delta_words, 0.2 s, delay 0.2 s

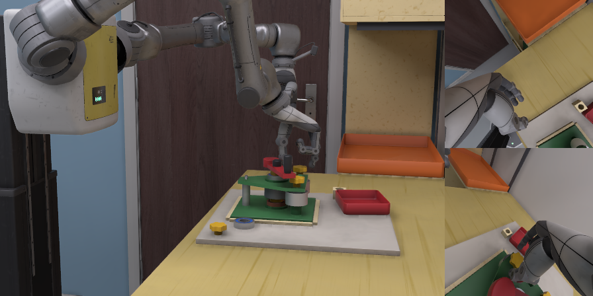R 183 295 1431, 1 100 2, 98 -1 22, 29, tips 13 19 134, 16 82 135, 7 47 80, -10 43 71. L 178 223 1683, -13 70 -70, -13 -71 -69, 34, tips 15 -26 134, 26 -76 136, 7 -75 135, -11 -43 72. Base. Camera 411, 0 18 98, 100 0 0

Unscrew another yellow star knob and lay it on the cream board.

R down 1 near 4 tipnear 1 cw 6 tipright 1 open 1t500501500m500501499r500500500 L right 1 near 2 tipaway 0 open 1t500500500i500501501m500500500r499500500 B500500500
